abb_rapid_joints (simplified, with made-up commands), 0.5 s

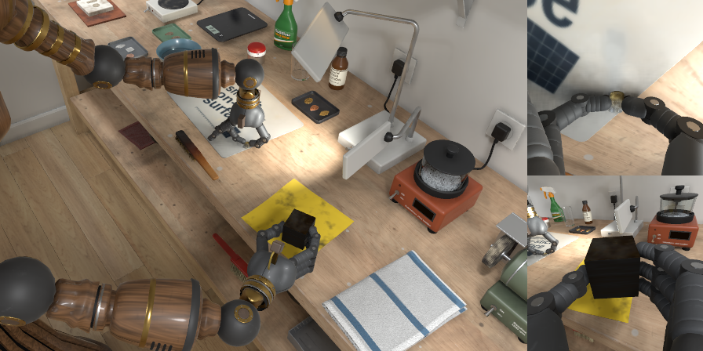R joints 36 -12 39 83 -60 -14, 695 120 1024, 34 94 -9, 94 -34 0, 44, tips 0 -32 145, 23 29 146, 0 29 146, -23 29 146. L joints 21 32 64 30 -88 154, 532 524 883, 0 0 -100, 98 -22 0, 9, tips 0 16 129, 23 -99 133, 0 -11 130, -23 -99 132. Torso joints 917. Camera 682 -499 1820, -7 70 -72, 99 14 4
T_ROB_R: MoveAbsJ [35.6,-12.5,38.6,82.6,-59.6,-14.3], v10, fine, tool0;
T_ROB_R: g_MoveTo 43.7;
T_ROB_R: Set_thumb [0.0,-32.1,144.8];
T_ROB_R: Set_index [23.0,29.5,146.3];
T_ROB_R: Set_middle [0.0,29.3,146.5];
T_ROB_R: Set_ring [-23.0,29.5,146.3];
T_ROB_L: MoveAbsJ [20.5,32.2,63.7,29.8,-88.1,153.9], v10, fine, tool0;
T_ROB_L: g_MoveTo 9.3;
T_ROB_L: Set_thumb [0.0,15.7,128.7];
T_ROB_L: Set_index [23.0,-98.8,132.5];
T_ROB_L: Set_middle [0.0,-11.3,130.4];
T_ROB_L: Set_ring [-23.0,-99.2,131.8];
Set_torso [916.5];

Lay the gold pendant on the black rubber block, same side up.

T_ROB_R: MoveAbsJ [35.4,-12.5,38.9,82.6,-59.7,-14.2], v10, fine, tool0;
T_ROB_R: g_MoveTo 28.7;
T_ROB_R: Set_thumb [0.0,-19.0,141.8];
T_ROB_R: Set_index [23.0,22.4,144.6];
T_ROB_R: Set_middle [0.0,21.6,145.2];
T_ROB_R: Set_ring [-23.0,22.5,145.1];
T_ROB_L: MoveAbsJ [19.9,33.4,67.0,31.2,-90.4,155.1], v40, fine, tool0;
T_ROB_L: g_MoveTo 0.0;
T_ROB_L: Set_thumb [0.0,11.6,126.8];
T_ROB_L: Set_index [23.0,-90.4,138.8];
T_ROB_L: Set_middle [0.0,-5.4,127.5];
T_ROB_L: Set_ring [-23.0,-87.4,140.2];
